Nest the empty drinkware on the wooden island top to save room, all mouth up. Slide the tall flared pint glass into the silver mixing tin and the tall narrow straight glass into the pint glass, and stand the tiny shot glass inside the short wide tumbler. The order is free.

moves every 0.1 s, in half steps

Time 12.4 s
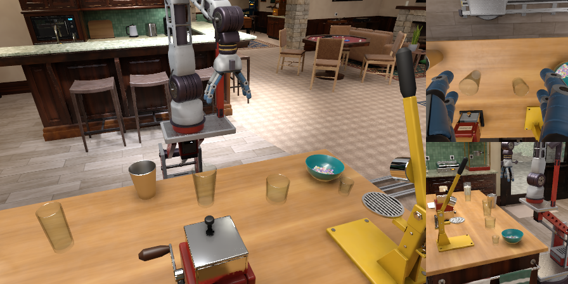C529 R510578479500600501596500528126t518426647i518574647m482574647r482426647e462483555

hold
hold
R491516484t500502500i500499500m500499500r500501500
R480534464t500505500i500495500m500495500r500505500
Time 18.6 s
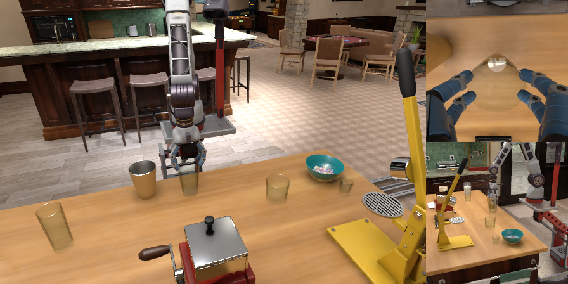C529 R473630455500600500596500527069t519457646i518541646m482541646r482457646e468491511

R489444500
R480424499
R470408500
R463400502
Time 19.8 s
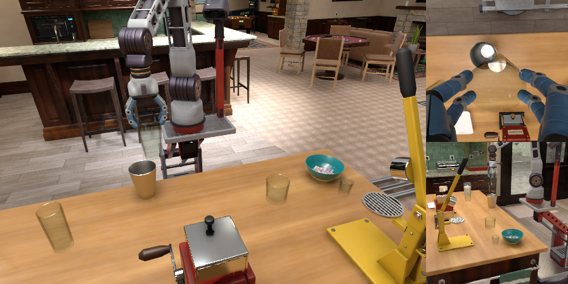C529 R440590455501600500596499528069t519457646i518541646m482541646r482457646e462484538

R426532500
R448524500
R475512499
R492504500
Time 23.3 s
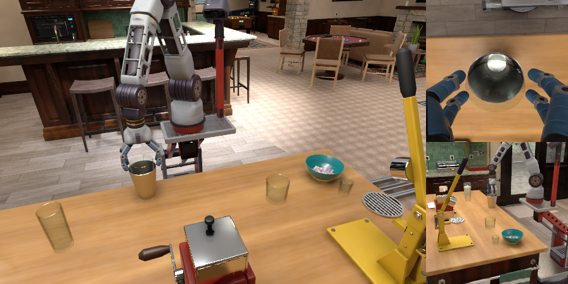C529 R431630455499600500596501528094t519445646i518555647m482555647r482445647e451492510

R499480499
R495464494
R485448484
R471442466t500506500i500497500m500497500r500503500
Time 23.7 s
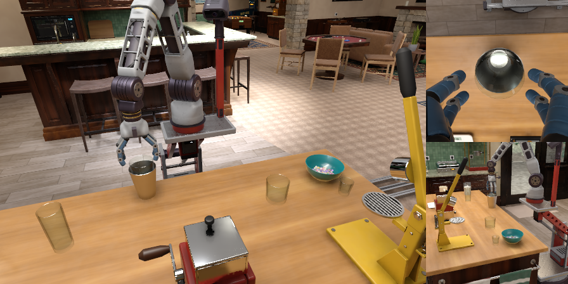C529 R429622452499600500596501528094t519445646i518555647m482555647r482445647e452491514

R455444446t500507500i500495500m500495500r500505500
R443456430r500505500
R436468423t500502500i500495500m500495500r500505500
R434478420
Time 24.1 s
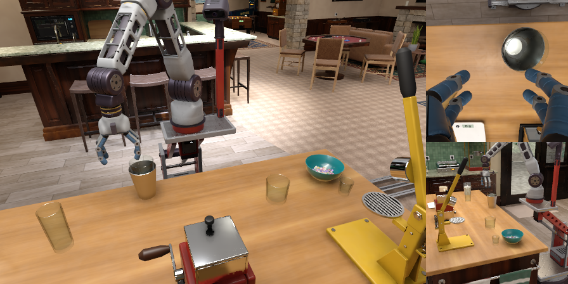C529 R419614440499600500596501528083t519452646i518550647m482550647r482450646e448493510

R432486418499500499500
R431490417t500501500i500494500m500494500r500506500
R431494417t500498500i500499500m500499500r500501500
R432496418
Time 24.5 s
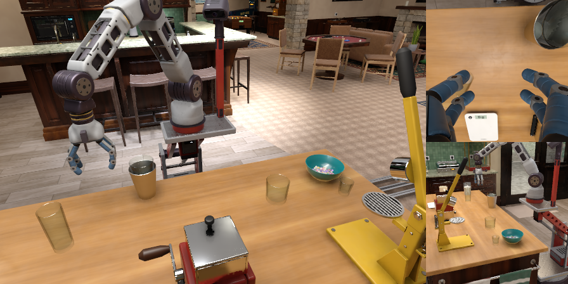C529 R403611421500600500596500528079t519451646i518546647m482546647r482454647e440501498

R432500418t499500500i500502500m500502500r500498500
R432506418t500501500
R432518418i500501500r500499500
R436530423t500501500
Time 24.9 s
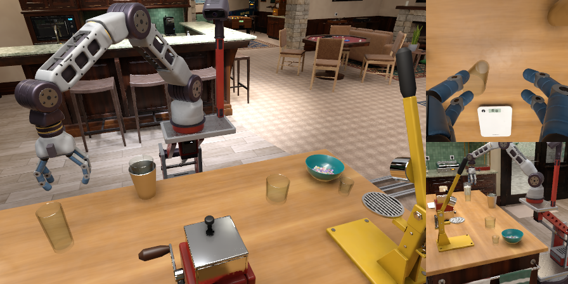C529 R389614404500600500596500528080t519451646i518547647m482547647r482453647e431514485

R443544430
R454548445
R466542461
R480530475
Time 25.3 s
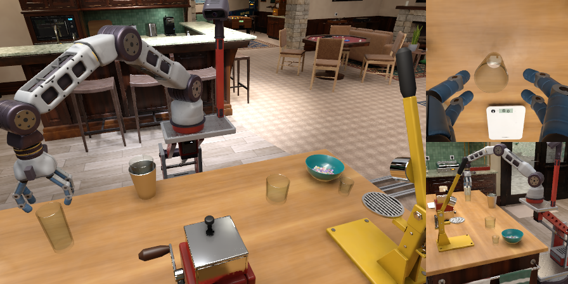C529 R380622394500600500596500528080t518452646i518547647m482547647r482452647e424529474

hold
R499504499500500500500
hold
hold
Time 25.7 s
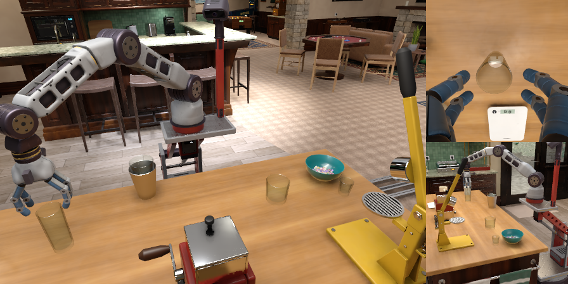C529 R380624393500600500596500528080t518452646i518548647m482547647r482452647e423531473

R496512501t500503500i500497500m500497500r500503500
R491526503t500505500i500495500m500495500r500505500
R491532503r500505500
R496528501t500504500i500495500m500495500r500505500
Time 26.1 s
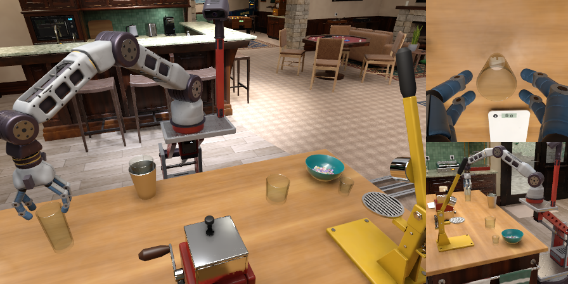C529 R378628394500600500596500528071t518456646i518543647m482543647r482457647e422533472

R500524500t500505500i500495500m500495500r500505500
R500520500i500495500m500495500r500505500
R500512500t500505500i500495500m500495500r500505500
Rt500505500i500495500m500495500r500505500
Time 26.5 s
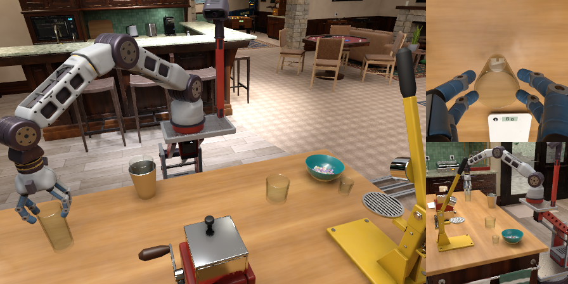C529 R378632394500600500596500528060t518462646i518538647m482538647r482462647e421535471

Rt500505500i500495500m500495500r500505500
Rt500505500i500495500m500495500r500505500
Rt500505500i500495500m500495500r500505500
Rt500505500i500495500m500495500r500505500
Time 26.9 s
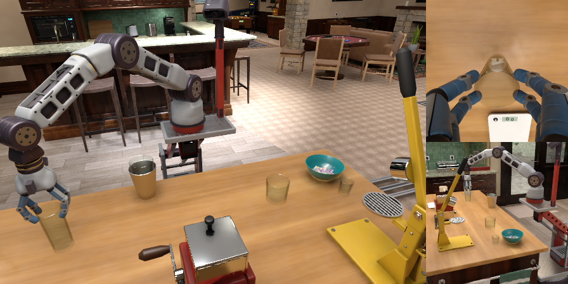C529 R378632394500600500596500528050t518467647i518533647m482534647r482467647e421535471

Rt500499500i500495500m500500499r500505500
Rt500503499i500496499m500496499r500504499
Rt500508498i500489497m500488497r500511497
Rt500515497i500482495m500480495r500518495
Rt500515497i500480495m500478495r500520495
Ri500480495r500520495
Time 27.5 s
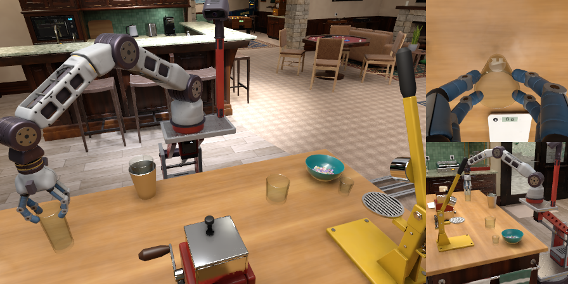C529 R378632394500600500596500528046t519468646i518530646m482532646r482470646e421535471

R500496500
R503484503
R505466506
R515444516
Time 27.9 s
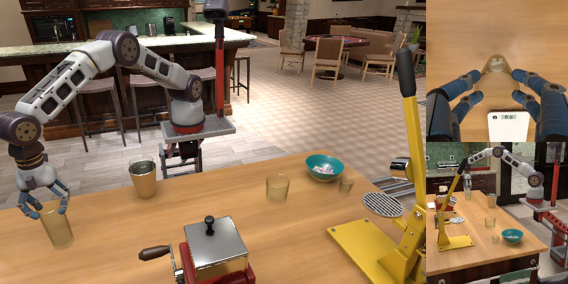C529 R379628395500600500596500528046t519468646i518530646m482532646r482469646e422533472

R523424528
R535410541
R541408550
R546408555
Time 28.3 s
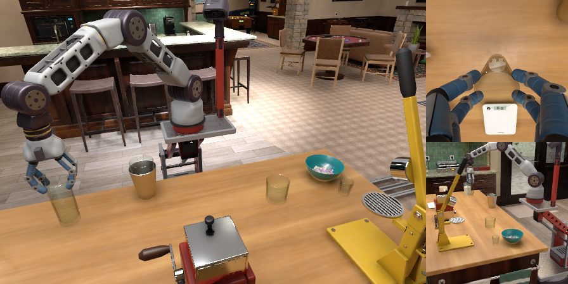C529 R385613402500600500596500528046t519468646i518530646m482532646r482469646e428519481

R549410558
R554416561
R557424567
R563436573
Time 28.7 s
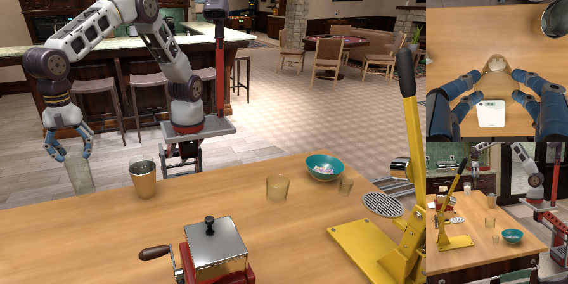C529 R398594416500600499596500528046t519468646i518530646m482532646r482469646e437503495

R567446577
R571462582
R572476586
R575490586
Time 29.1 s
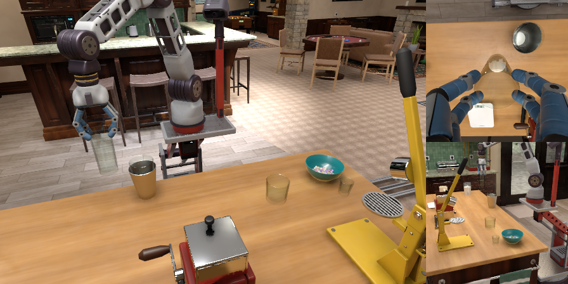C529 R412587433500600500596500528046t519468646i518530646m482532646r482469646e448492513

R573496588
R573500585
R569502580501500501500
R554502564
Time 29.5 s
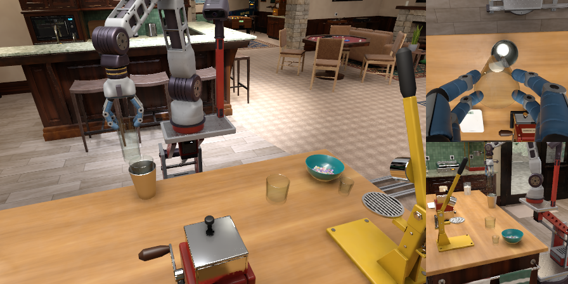C529 R427587450499600500596501528046t519468646i518530646m482532646r482470646e457486530

R538502547
R519500523
hold
R500498500
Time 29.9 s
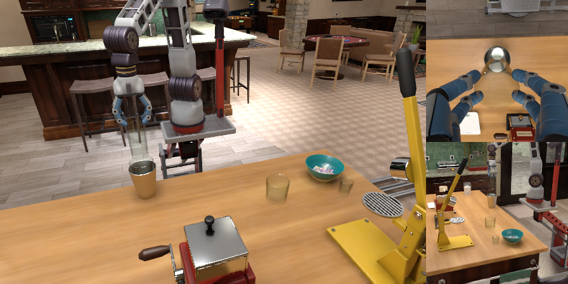C529 R431588455499600500596501528046t519468646i518530646m482532646r482470646e460485536

hold
R500502500
R500524500500500497500
R500550500
R499574499
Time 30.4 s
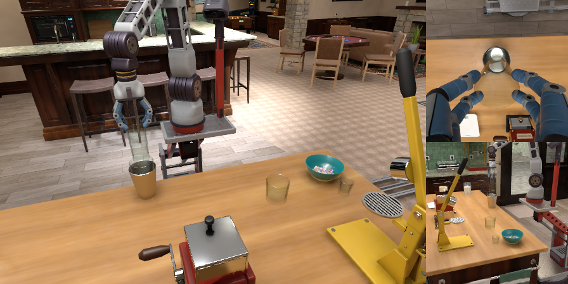C529 R431593455500600500596500527046t519468646i518530646m482532646r482470646e459485534

R500586500
R499592499
R500588500
R500572500
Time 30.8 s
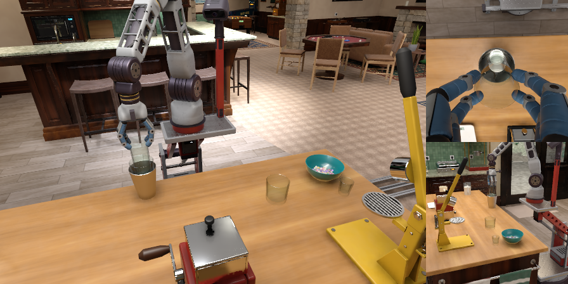C529 R430611455500600500596499527046t519468646i518530646m482532646r482469646e455488523

R501552501
R500534500
R500524500
R500512500
